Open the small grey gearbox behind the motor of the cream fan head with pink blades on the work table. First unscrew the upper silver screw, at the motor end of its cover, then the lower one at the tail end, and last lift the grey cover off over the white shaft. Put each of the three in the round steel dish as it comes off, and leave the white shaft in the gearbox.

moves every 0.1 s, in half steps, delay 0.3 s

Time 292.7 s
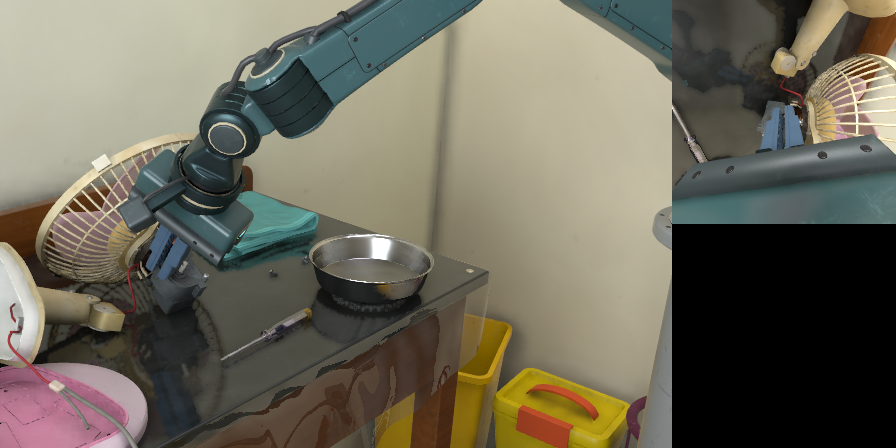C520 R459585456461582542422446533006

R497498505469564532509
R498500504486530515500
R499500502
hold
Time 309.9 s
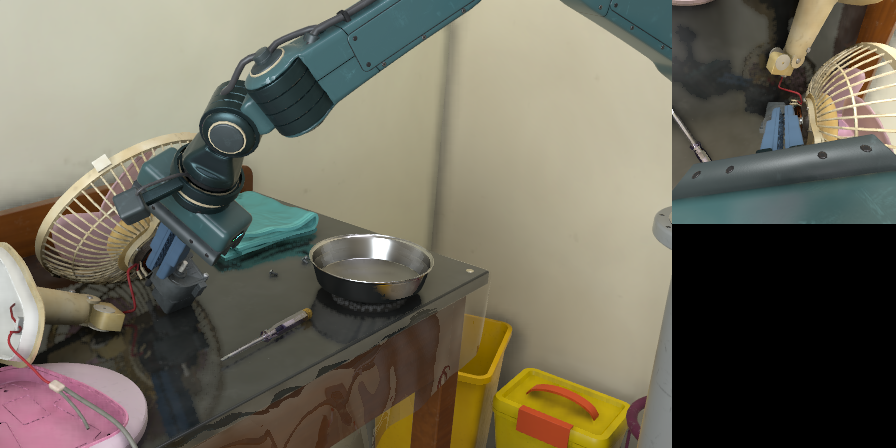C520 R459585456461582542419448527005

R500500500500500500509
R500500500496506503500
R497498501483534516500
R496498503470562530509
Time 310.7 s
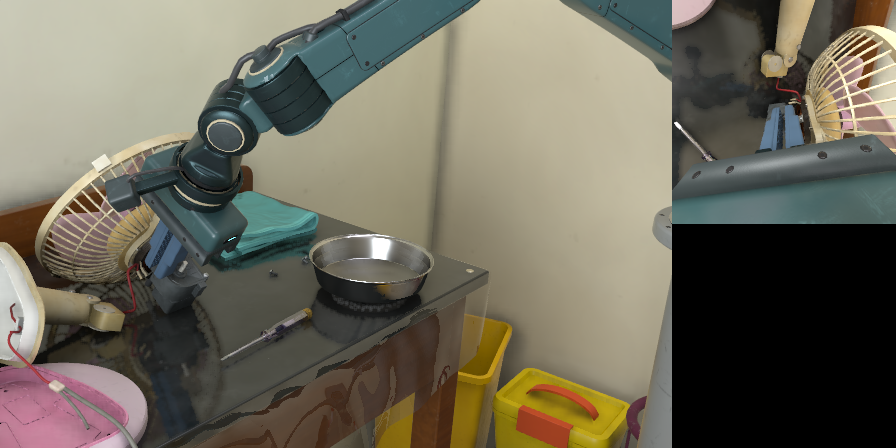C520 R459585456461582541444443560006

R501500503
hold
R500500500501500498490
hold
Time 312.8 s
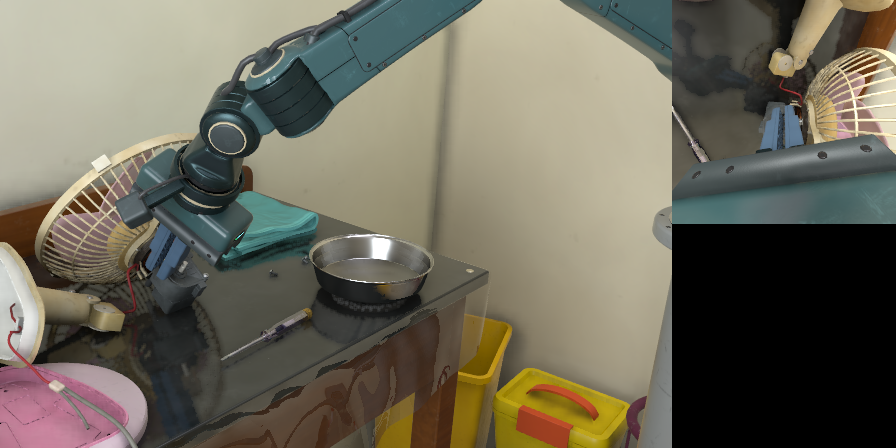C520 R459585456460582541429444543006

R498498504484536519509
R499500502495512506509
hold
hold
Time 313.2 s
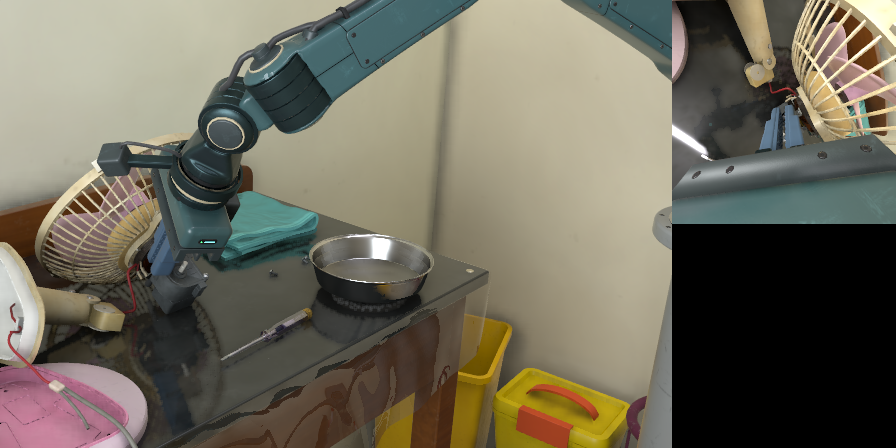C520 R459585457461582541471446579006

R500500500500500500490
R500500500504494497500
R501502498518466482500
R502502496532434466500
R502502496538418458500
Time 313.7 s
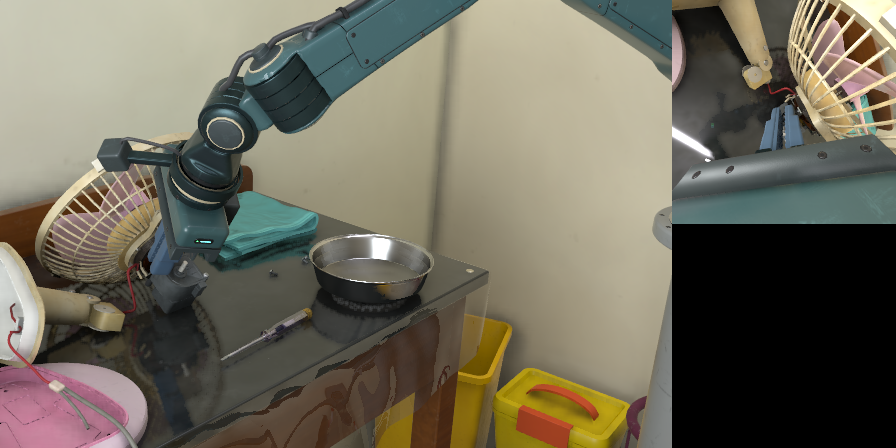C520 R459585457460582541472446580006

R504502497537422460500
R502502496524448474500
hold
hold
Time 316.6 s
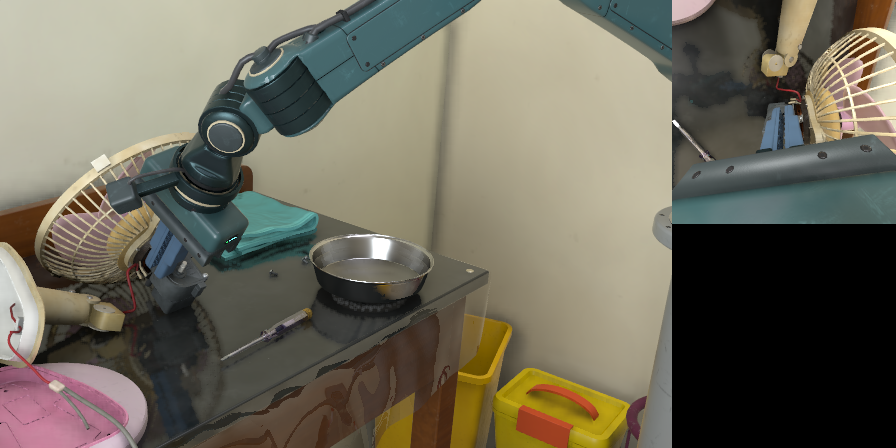C520 R459585456460582542422446532005

R501500498500500500509
hold
R500500500497502501500
R498500499487528514509
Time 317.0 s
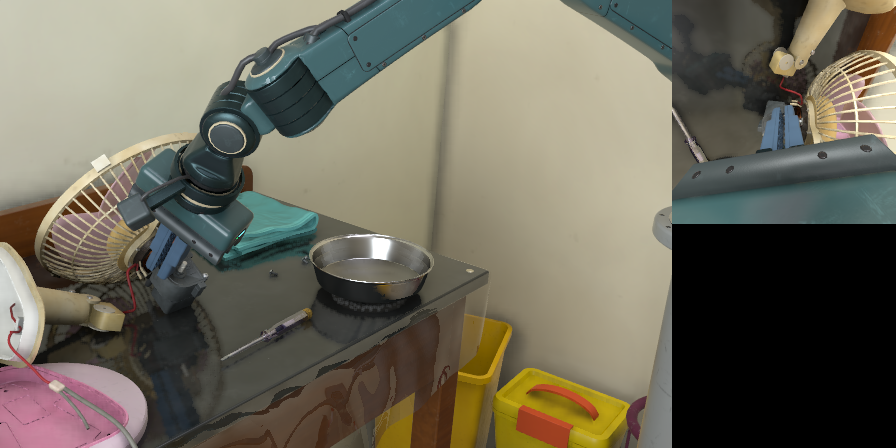C520 R459585456461582542419448527005

R497498501473558529509
R496498503463576540509
R497496505460580541509
R497498505470562530509
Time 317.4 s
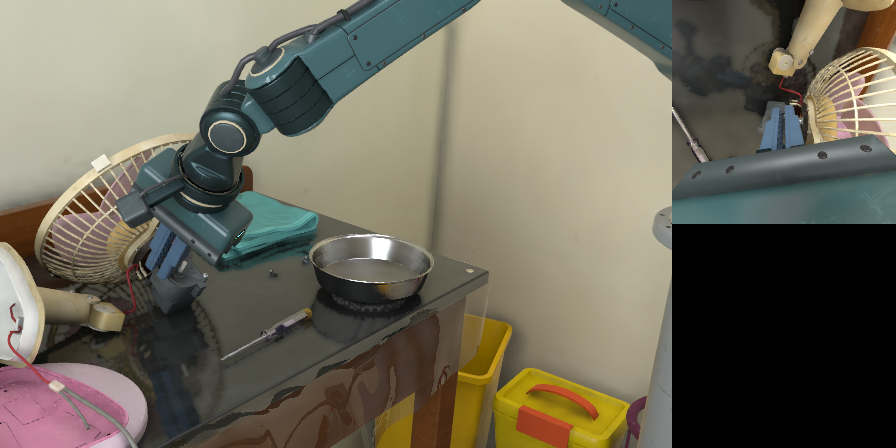C520 R459585456461582542427445541006

R498498504487530514509
R499500502
hold
R500500500500500500490
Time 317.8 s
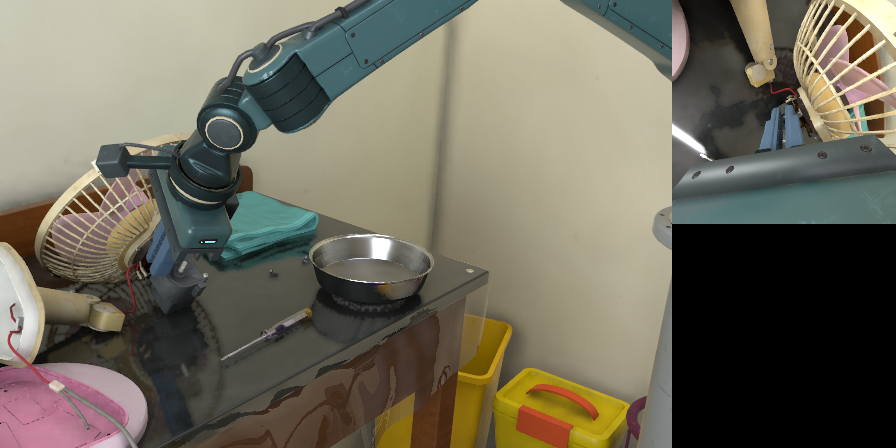C520 R458585456461582541470446579006

hold
hold
R501500498511480492500
R502502496526448475500
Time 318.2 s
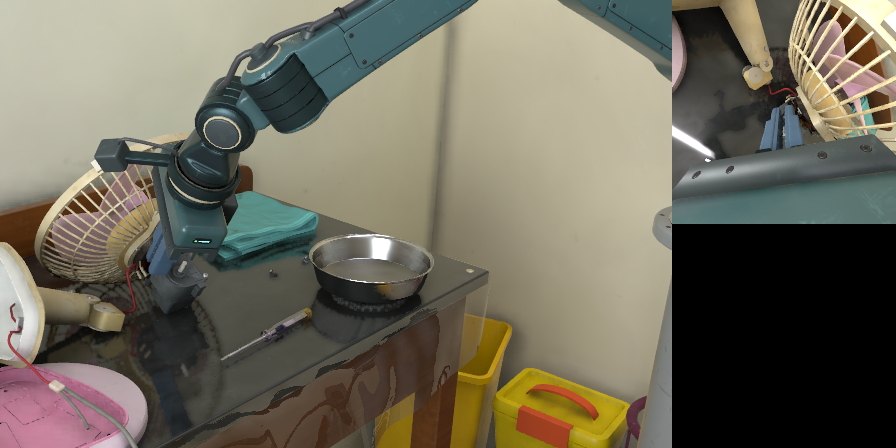C520 R458585456461582541471447580005

R504502497536424462500
R504504497539418457500
R504502497534430463500
R501502498519460480500
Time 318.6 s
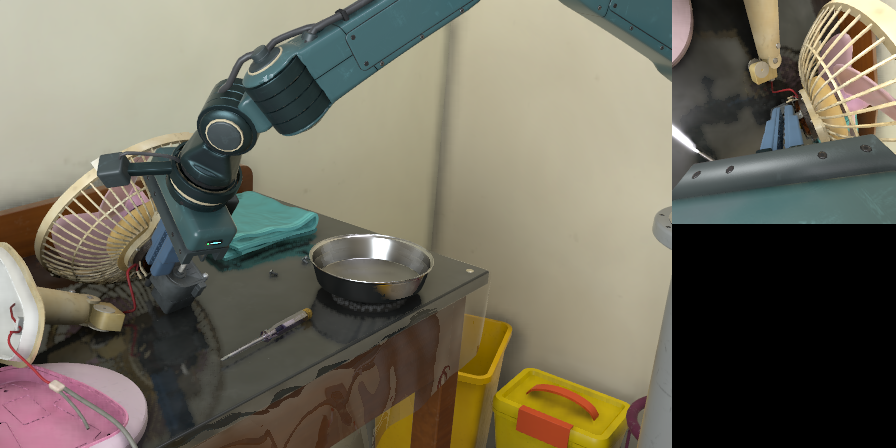C520 R459585456460582541441443557005

R501500498507486495500
hold
hold
hold
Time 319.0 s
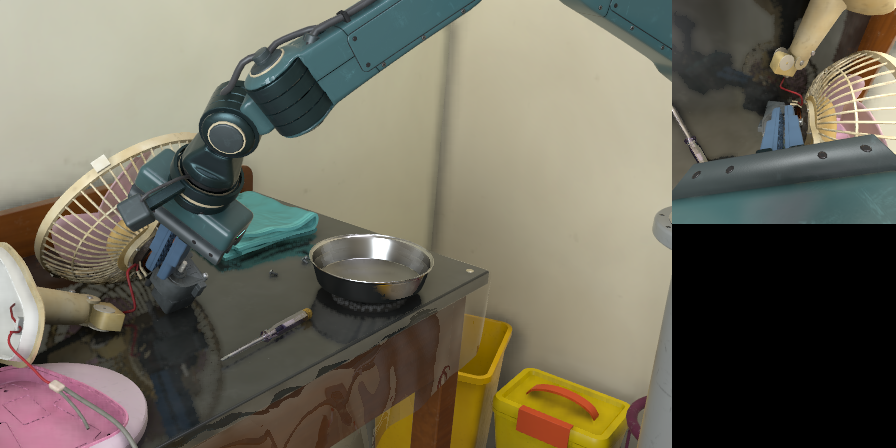C520 R459585456461582542419448525005

R500500500498500499509
R500500500496504503500
R497498501483532516500
R496498503469564532500
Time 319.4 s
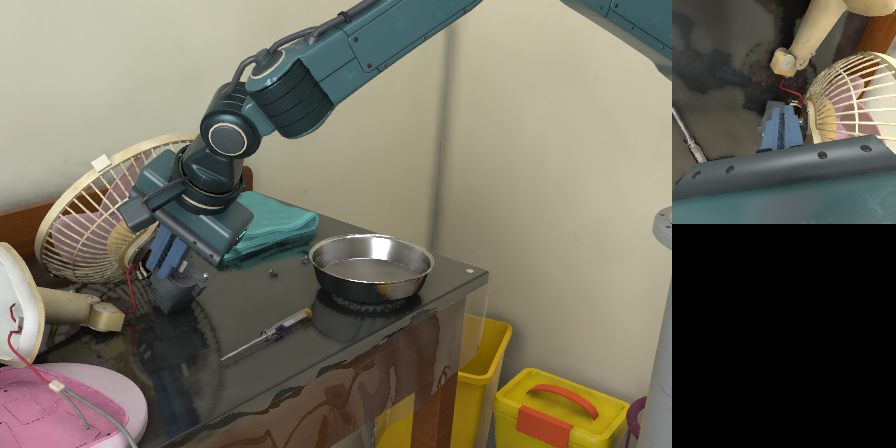C520 R459585456460582541419448526005

R496496505461582539509
R497496505463580540509
R498498504473558529509
R499498502489526514500
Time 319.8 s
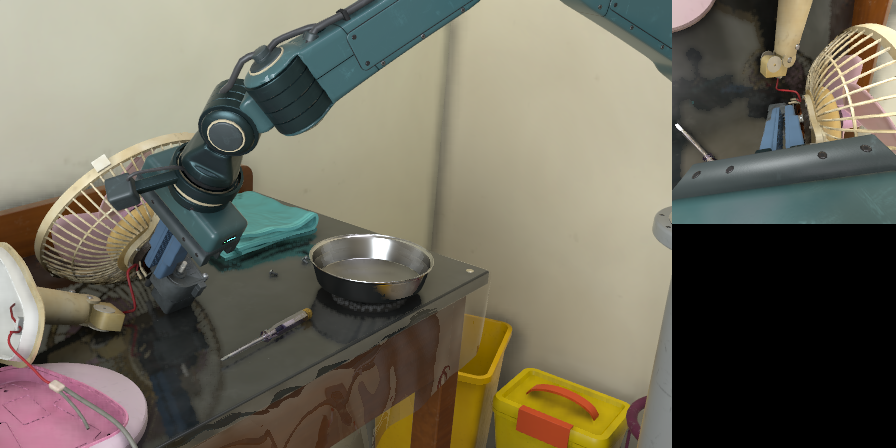C520 R459585456461582541446443562006

hold
hold
R500500500500500500490
R500500500502494496500
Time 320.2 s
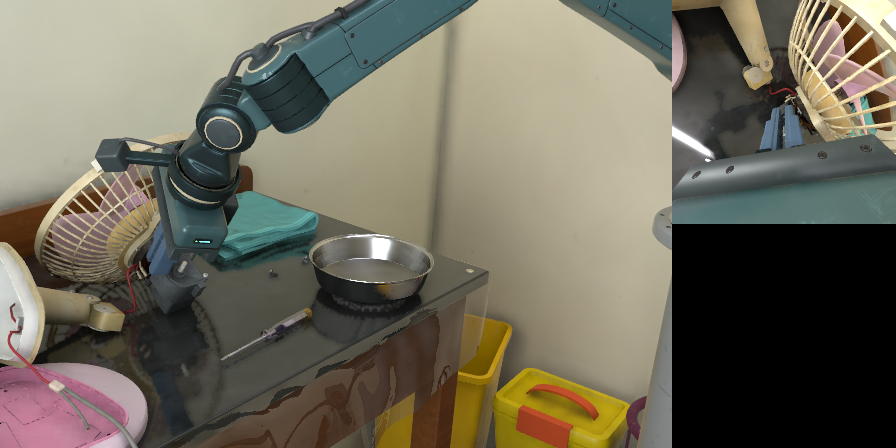C520 R458585456461582542472446579006

R501502498515466483500
R502502496531436468500
R504504497539420461500
R504504497540420459500
R504502497527444471500
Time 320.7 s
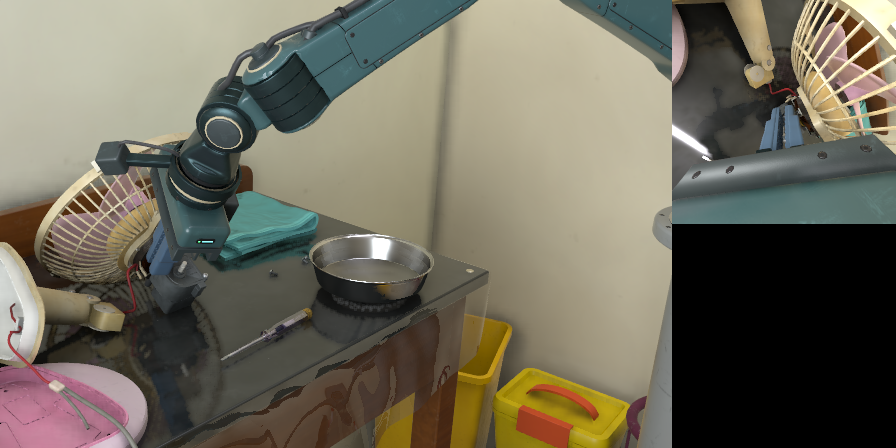C520 R459585456461582541455444569005

R503502499511476486500
R500500500502494496500
R500500500
hold
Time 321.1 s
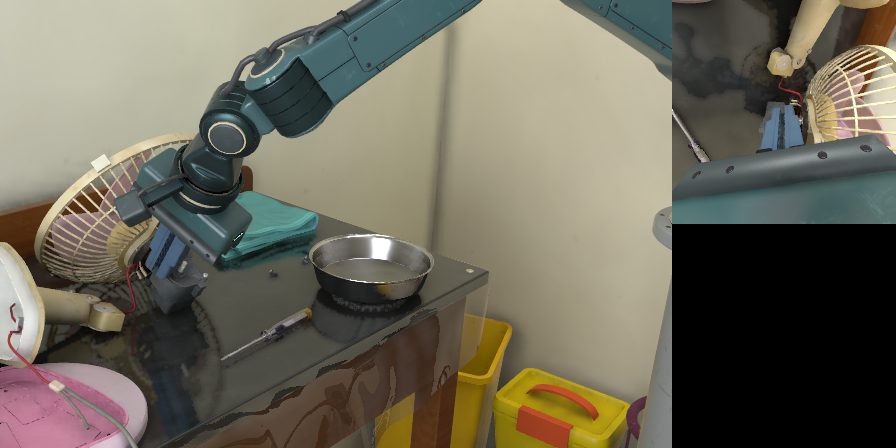C520 R459585456460582542419447527005

R500500500500500500509
hold
R500500500499502502500
R497500501487528514500
R496498503473560529500
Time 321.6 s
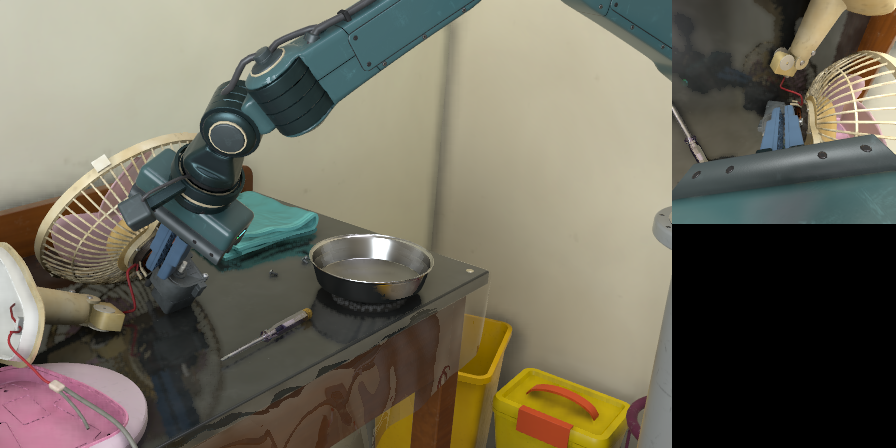C520 R459585456461582541419448526005

R496498503463578540500
R498498504459582543509
R498498504469562532509
R499500502484530515509
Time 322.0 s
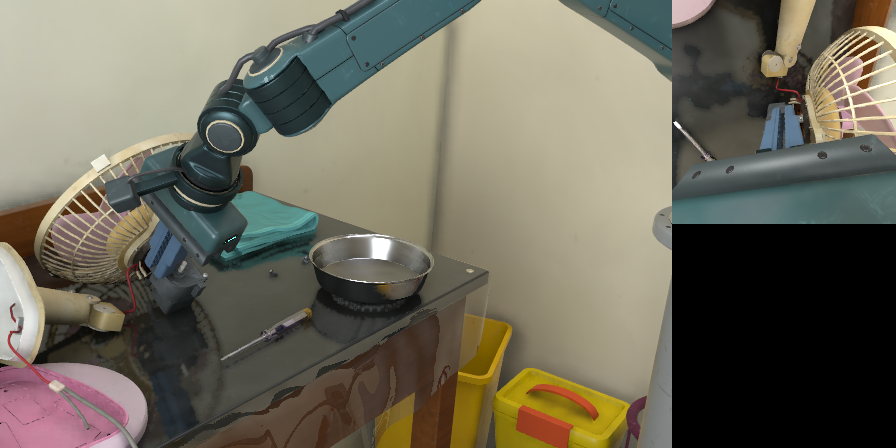C520 R459585456461582542444443560006

R499500502496508503500
hold
R500500500500500500490
hold
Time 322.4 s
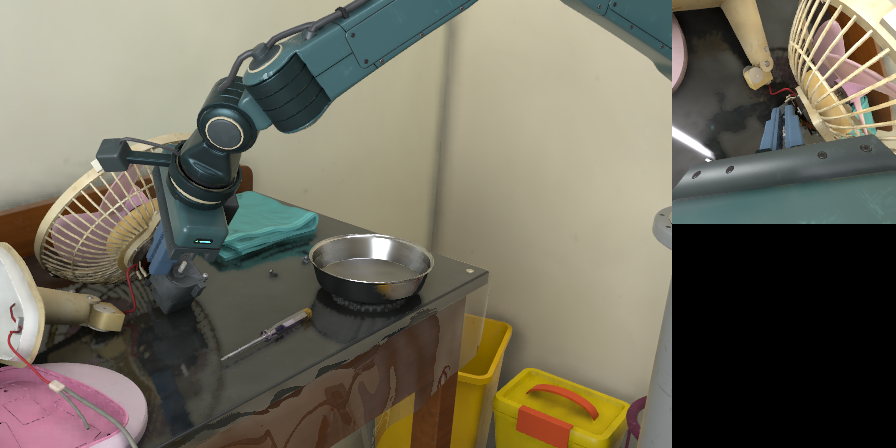C520 R458585456461582541472447580006

hold
R500500500511478490500
R502502496526446473500
R504504497536424462500
R504504495541418457500
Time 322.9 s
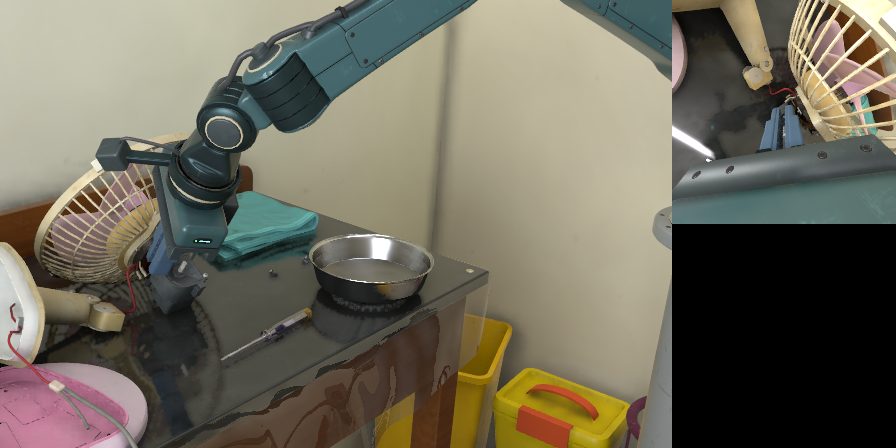C520 R458585456460582541461444573005

R504502497533432465500
R503502499519462480500
R501500498
hold
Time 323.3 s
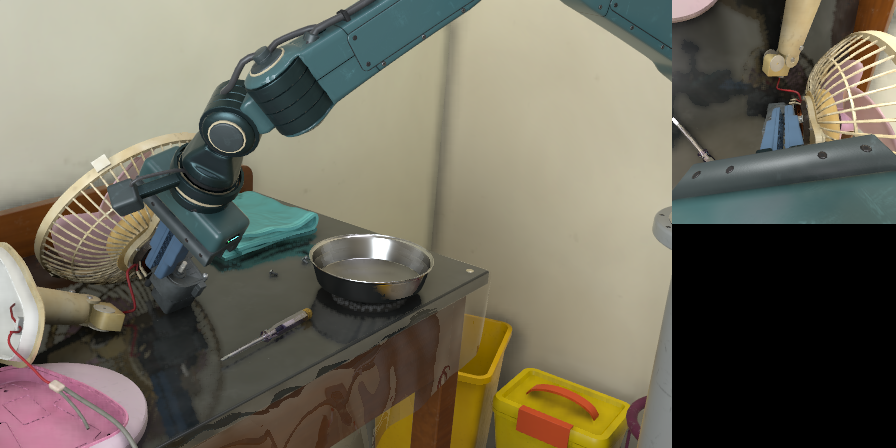C520 R459585456461582541420447528005

hold
R501500498500500500509
R500500500496504503500
R497498501483532516500
R496498503469564532500
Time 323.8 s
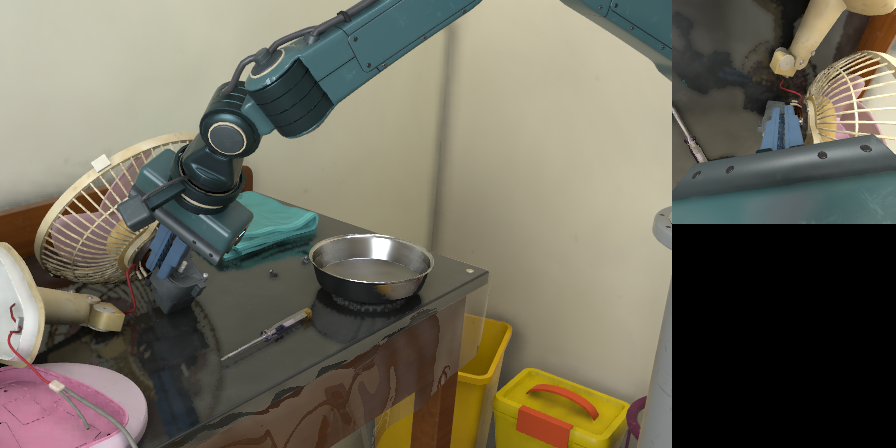C520 R459585456461582542419448526005

R496498505460582541509
R497498505460582541509
R497498505474556527509
R498500504489526513500
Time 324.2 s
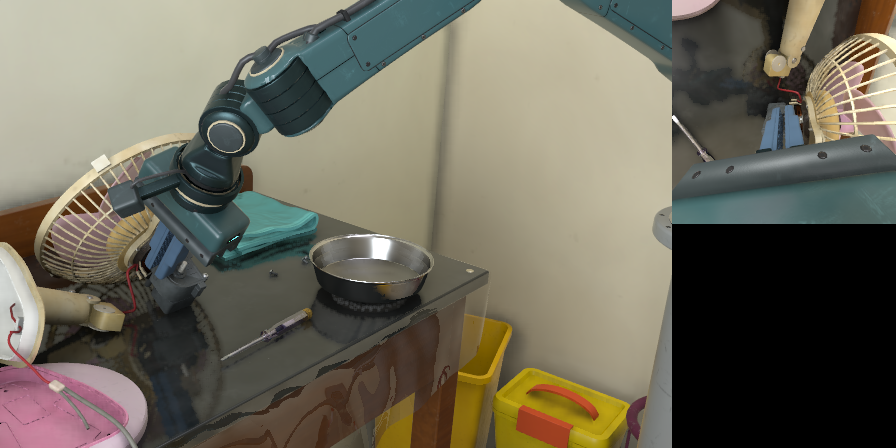C520 R459585456461582541440443556006

R499500502498506504500
hold
R500500500500500500490
hold
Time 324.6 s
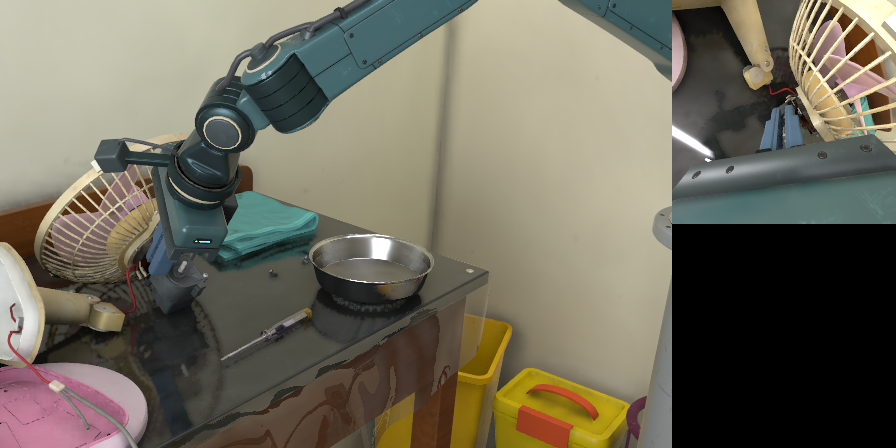C520 R458585456461582542472446579006

R500500500501498498500
R501502498513472486500
R502502496527442471500
R504504495537422460500
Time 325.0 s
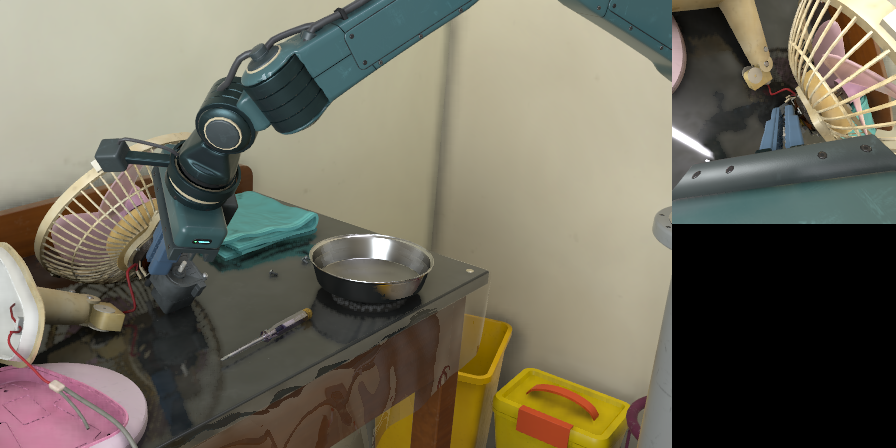C520 R458585456461582542472446579005

R504504495538418458500
R504502497532434466500
R503502499519464480500
R501500498505488494500
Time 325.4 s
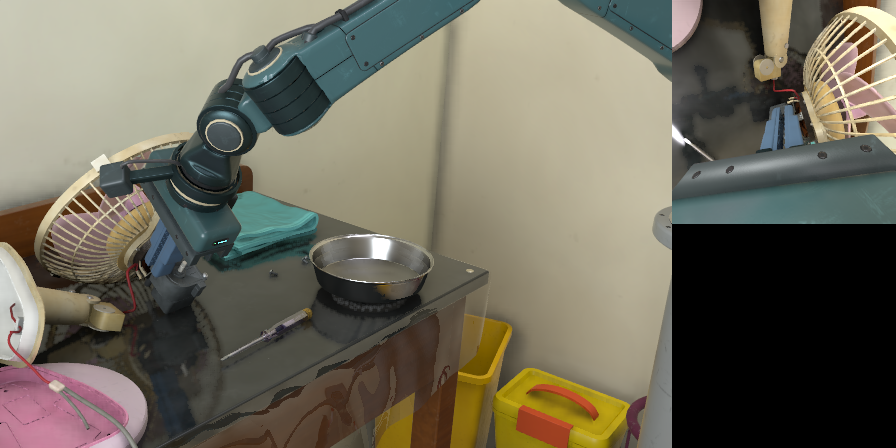C520 R459585456460582542433443548005

hold
hold
hold
R500500500500500500509
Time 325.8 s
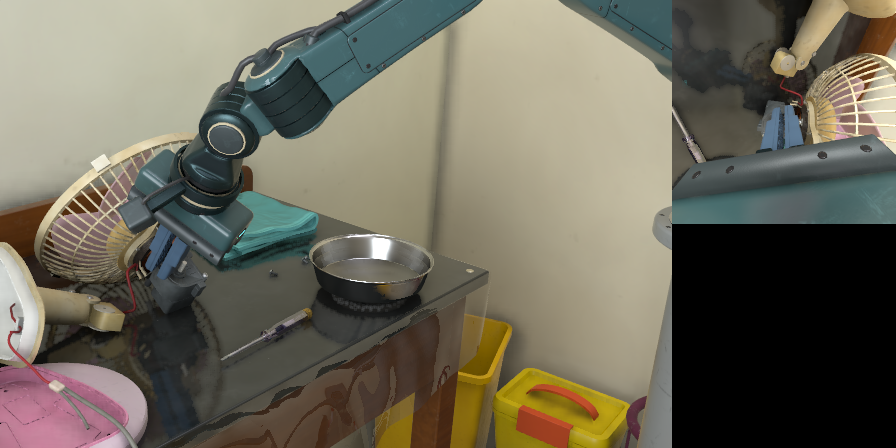C520 R459585456460582542418448524005

R500500500496506503500
R499498502483532516500
R496498503469562532500
R496498505463580540509
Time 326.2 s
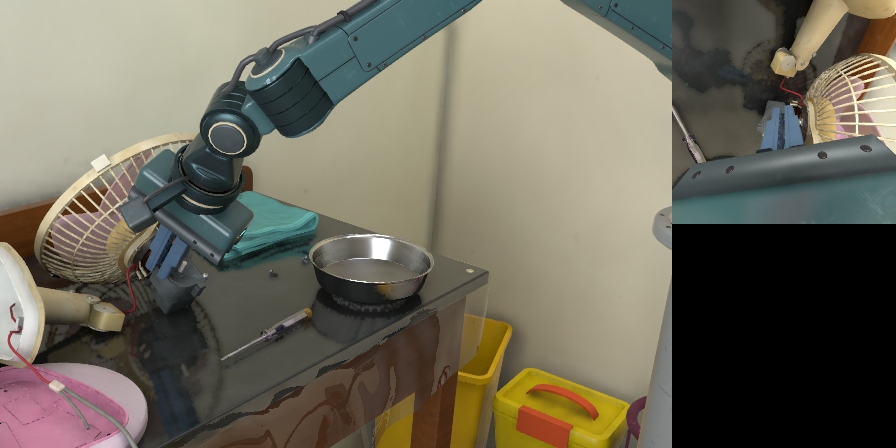C520 R459585456460582541419448525005

R496498505462584542509
R498498504470562530509
R499498502486528515509
hold
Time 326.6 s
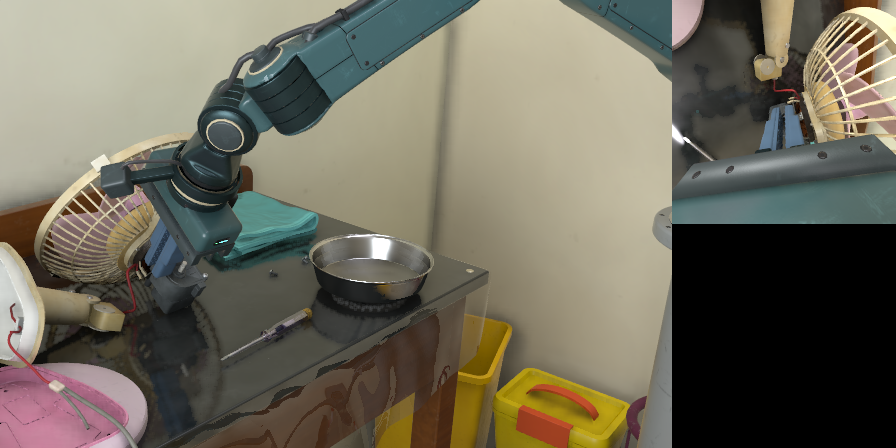C520 R458585456461582542458444571006

R499500502500502500500
hold
hold
R502500501500500500490
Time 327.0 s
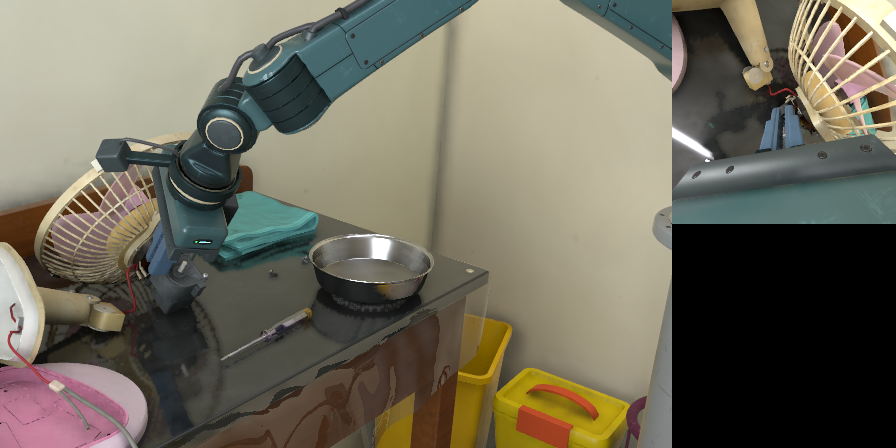C520 R458585456460582541472446579006

hold
R500500500504494497500
R501502498517466484500
R502502496531438468500
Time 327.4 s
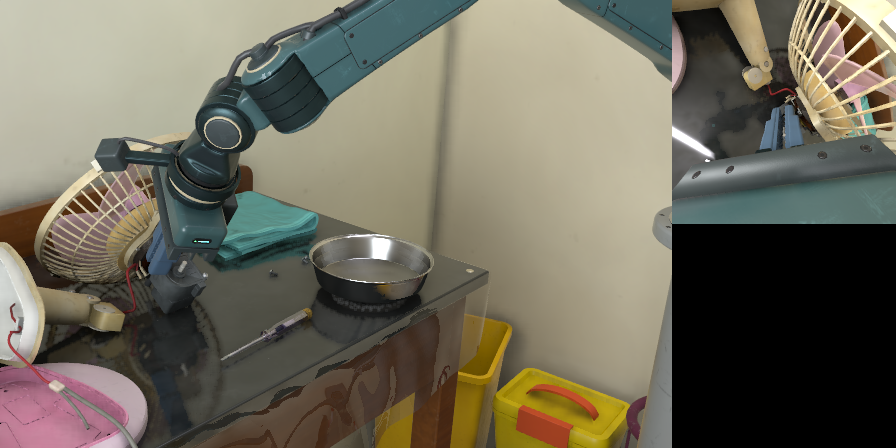C520 R458585457461582541472446580006

R503504495537422460500
R504504495538418458500
R504502497532432466500
R502502496518462482500
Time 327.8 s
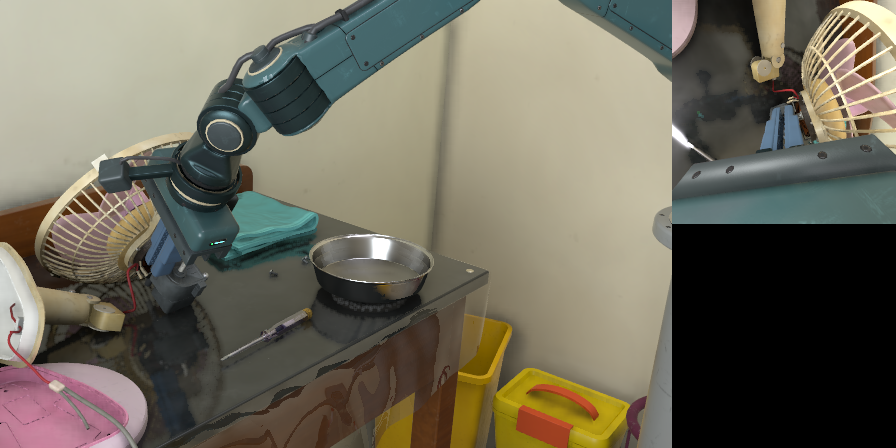C520 R459585456461582542437443552005

hold
hold
hold
hold
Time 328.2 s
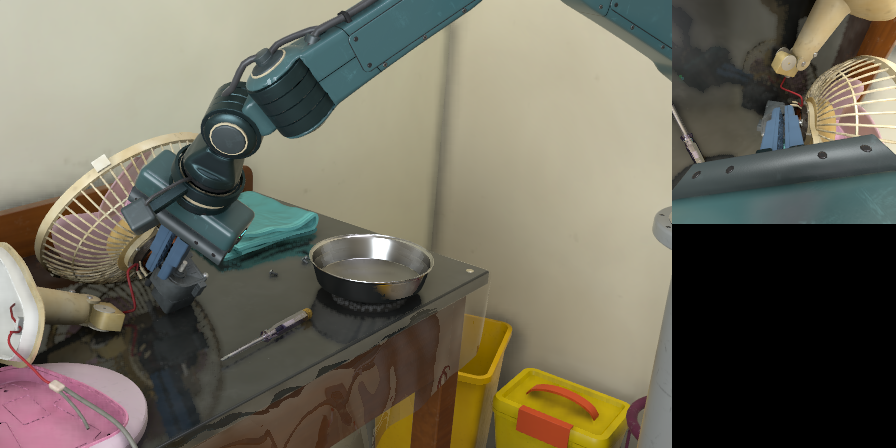C520 R459585456460582541417449521005

R500500500501500498509
R500500500497506501500
R497498501483532516500
R496498503469562532500
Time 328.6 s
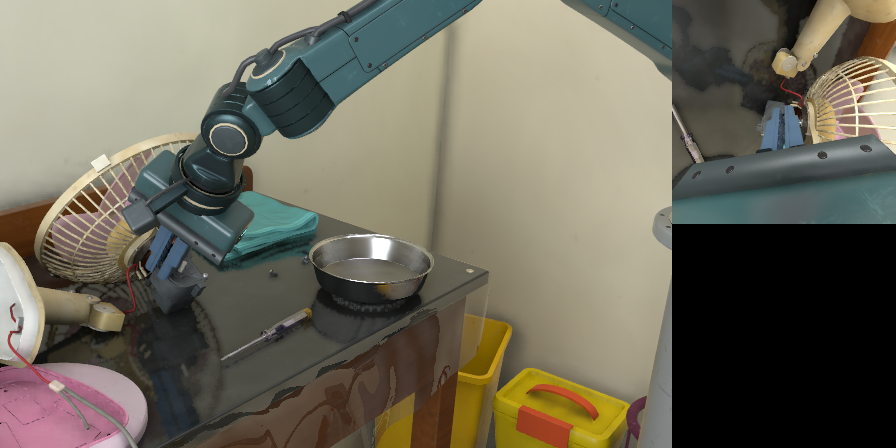C520 R459585456460582542417449521005

R497496505463578540509
R497496505460582541509
R497498505468568534509
R498498504482536518500
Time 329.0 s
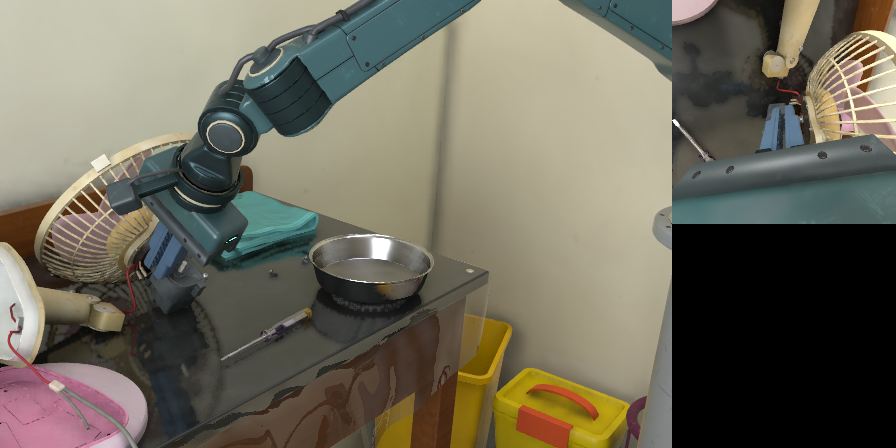C520 R459585456460582541441443557006

R499500502495510506509
hold
hold
R502500501501500498490
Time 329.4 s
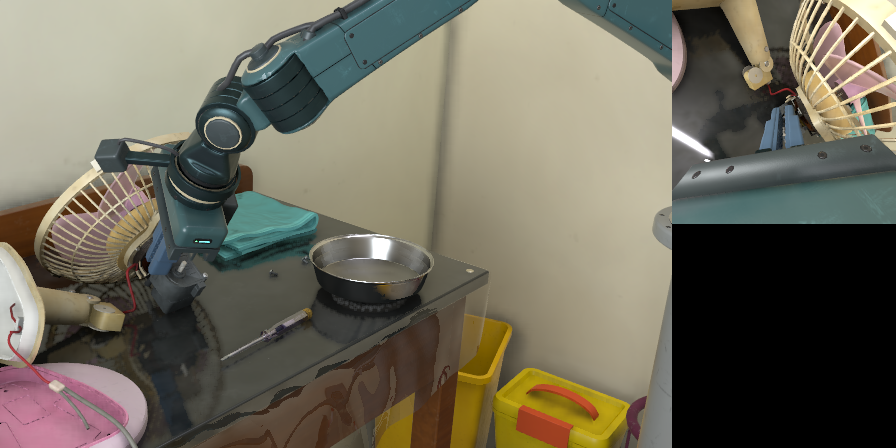C520 R458585456460582541471446580006

R502500501504494497500
R501502498517468484500
R502502496531438468500
R503504495538422458500
R504504495539416457500
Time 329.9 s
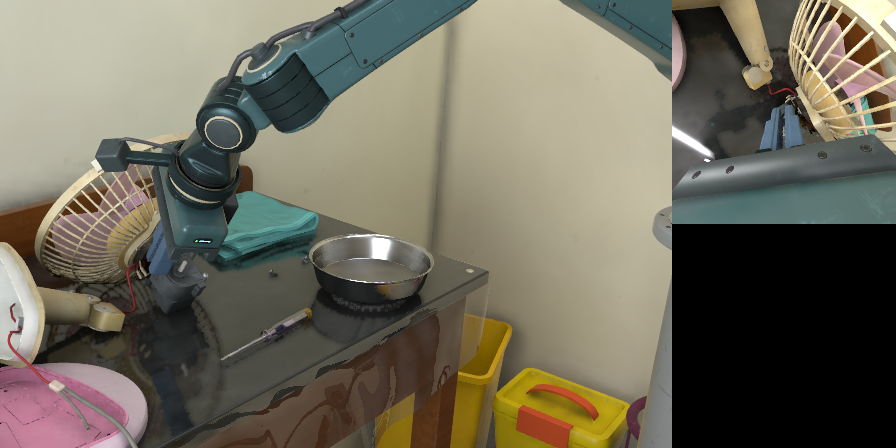C520 R458585457460582541467445577006

R504502497528438469500
R501502498514468485500
hold
hold
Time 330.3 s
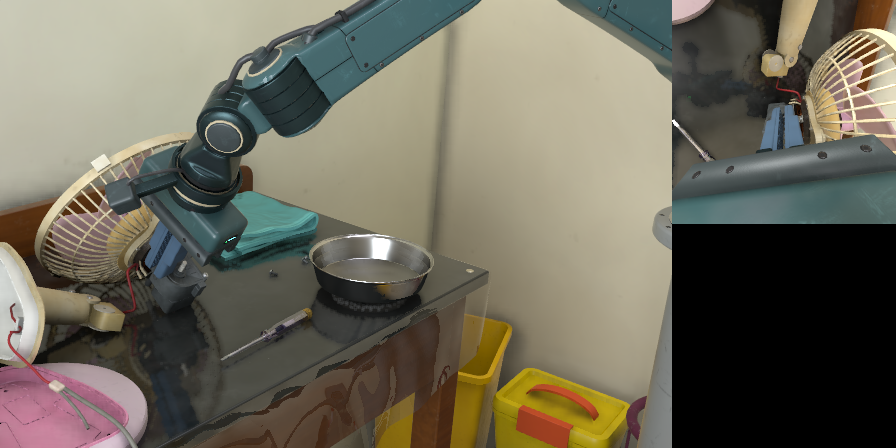C520 R459585456461582542421447531005

R501500498500500500509
hold
R500500500496506503500
R497498501483534516509
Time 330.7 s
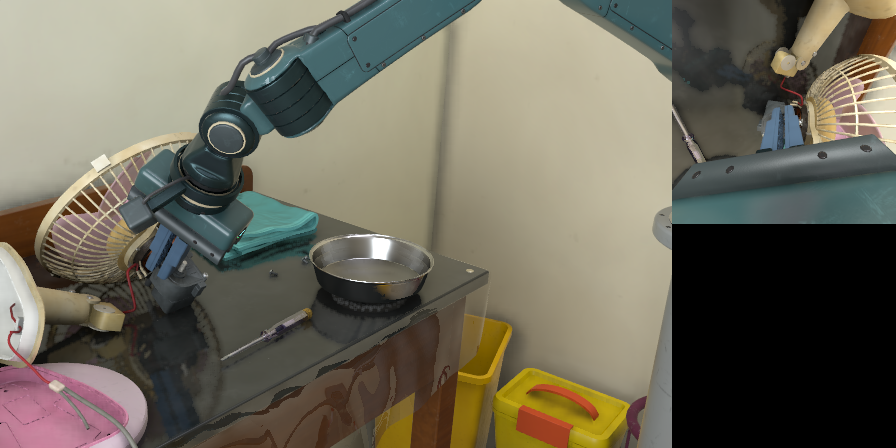C520 R459585456461582542417449523005

R496498503469564532509
R496496505462580542509
R497496505461582543509
R497498505471562533500
